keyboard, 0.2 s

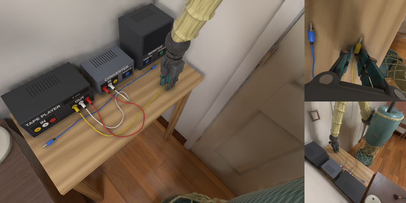R 132 660 524, 1 100 0, 67 -1 -74, 25. Camera 679, 8 84 54, 100 -9 0

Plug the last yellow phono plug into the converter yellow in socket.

> x25
